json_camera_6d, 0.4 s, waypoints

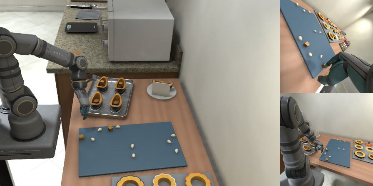R -243 92 1248, -19 83 52, 40 55 -73, 16, tips 13 19 104, 13 60 106, 5 36 62. Base. Camera 1746, 5 -82 -58
{"arm": {"position": [-0.243, 0.092, 1.248], "rotation": [0.896, -0.064, 0.439, 0.399, 0.549, -0.734], "gripper": 0.016, "thumb": [0.013, 0.019, 0.104], "index": [0.013, 0.060, 0.106], "middle": [0.005, 0.036, 0.062]}, "base": [0.000, 0.000, 0.000]}

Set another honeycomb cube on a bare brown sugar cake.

{"arm": {"position": [-0.258, 0.146, 1.199], "rotation": [0.955, 0.104, 0.276, 0.169, 0.575, -0.801], "gripper": 0.017, "thumb": [0.013, 0.018, 0.104], "index": [0.013, 0.060, 0.106], "middle": [0.005, 0.037, 0.061]}, "base": [0.000, 0.000, 0.000]}
